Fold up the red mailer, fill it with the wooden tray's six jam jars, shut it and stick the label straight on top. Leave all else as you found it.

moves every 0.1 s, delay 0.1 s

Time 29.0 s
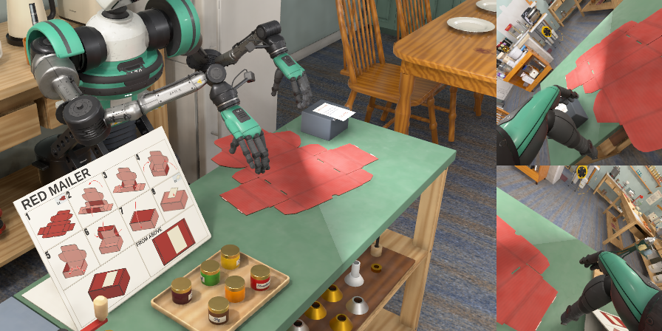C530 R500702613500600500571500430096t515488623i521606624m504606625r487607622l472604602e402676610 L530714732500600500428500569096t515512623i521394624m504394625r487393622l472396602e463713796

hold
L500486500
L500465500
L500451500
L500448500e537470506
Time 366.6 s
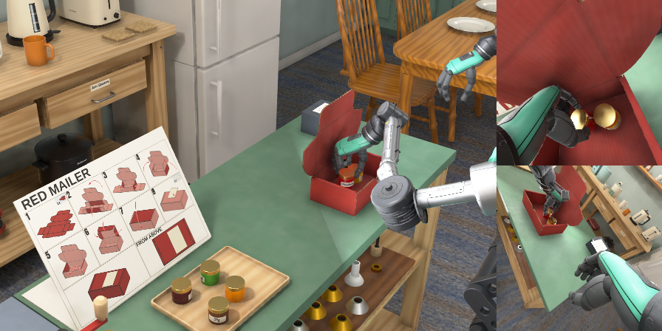C530 R650694696500600500400500504031t515524625i521570625m504570625r488570621l473572609e752635669 L568731645500600499596500470022t516479624i516428625m506455563r490457556l478459551e583695553

L500506500
L500504500
L500502500
hold
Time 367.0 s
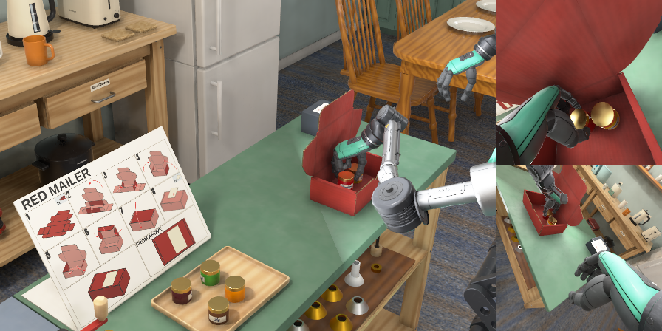C530 R651694696500600500400500504031t515524625i521570625m504570625r488570621l473572609e752635669 L568732646500600500596500470022t516479624i516428625m506455563r490457556l478459551e583695553

hold
L500500500
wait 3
Lt501490498i500510498
Lt500498500i500502500
Lt500501500i500499500
Lt500501500i501499500
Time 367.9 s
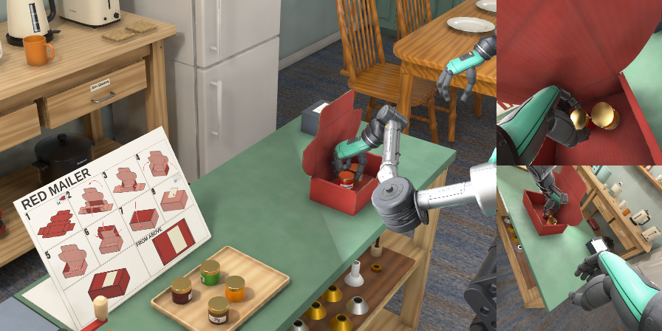C530 R650694696500600500400500504031t515524625i521570625m504570625r488570621l473572609e752635669 L568732646500600500596500470025t515481624i515426625m506455563r490457556l478459551e583695553

Lt500502500i500498500
Lt500502500i500498500
Lt500503500i500496500
hold
Li500497500
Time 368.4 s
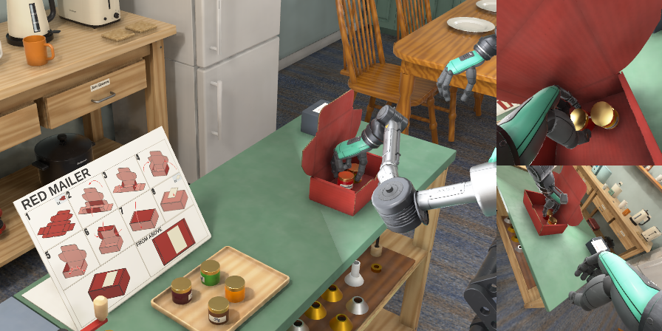C530 R650694696500600500400500504031t515524625i521570625m504570625r488570621l473572609e752635669 L568732646500600500596500470030t515484624i515423625m506455563r490457556l478459551e583695553

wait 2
Li501498500
L500495500
L500485500i501499500
L501476498
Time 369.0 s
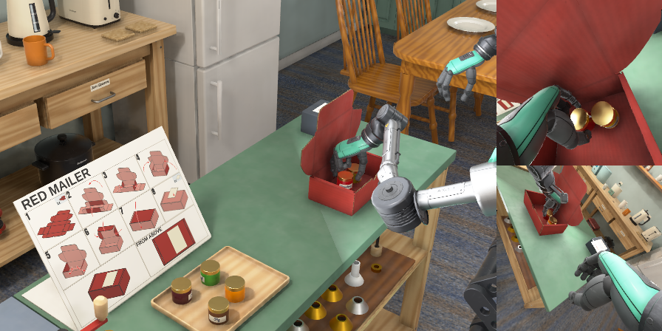C530 R650694696500600500400500504031t515524625i521570625m504570625r488570621l473572609e752635669 L568728646500600500596500470031t515484624i516421625m506455563r490457556l478459551e583695554

L503472494
L505472491t500501500i499501500m500501503r500502502l500501501
L506473490m500501507r500501504l500501503
L505478491m500502507r500502507l501502506
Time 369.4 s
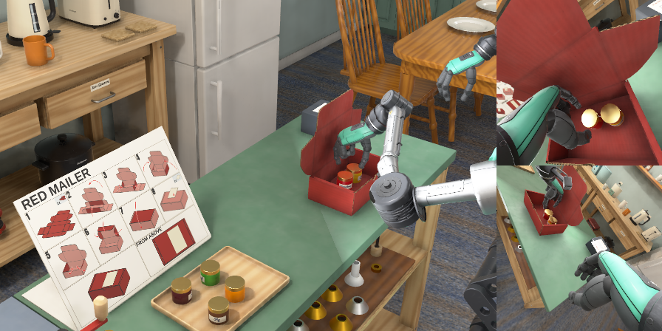C530 R650693696500600500400500504031t515524625i521570625m504570625r488570621l473572609e752635669 L570716642500600500596500470030t515485624i515422625m506457568r490458559l478460553e581692553

L503487495m500500506l500500504
Li500499500m500500505r500500504l500500502
Lr500500502l500500502
Lr500500502
